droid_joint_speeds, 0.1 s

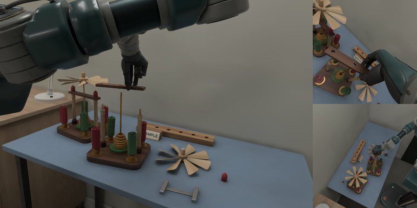R joints 117 43 -108 127 71 -60 67, 461 -19 1081, 0 1 -100, 90 43 0, 21, tips 15 29 124, 23 66 125, 6 66 125, -10 42 56, -22 42 51. Torso joints 721. Base. Camera -104 -580 1248, 76 59 -28, 62 -78 6

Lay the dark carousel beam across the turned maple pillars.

[-0.11, 0.07, -0.03, 0.03, -0.16, 0.08, 0.09, 0.93, 0.000, 0.000, 0.000, 0.000, 0.000, 0.000, 0.000, 0.000, 0.000, 0.000, 0.000, 0.000, 0.000, 0.000, 0.000, 0.000, 0.000, 0.000, 0.00]
